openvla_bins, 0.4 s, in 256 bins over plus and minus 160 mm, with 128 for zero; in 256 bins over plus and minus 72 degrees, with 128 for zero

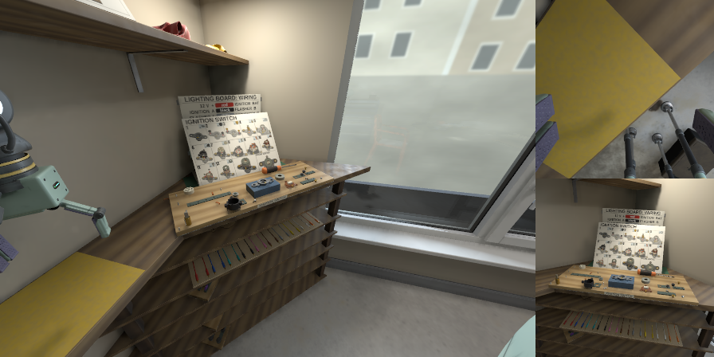R -378 127 326, 0 88 47, 87 -23 43, 120. Base. Camera 394, 0 -88 -47

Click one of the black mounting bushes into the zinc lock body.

128 128 128 128 128 128 255 193 80 126
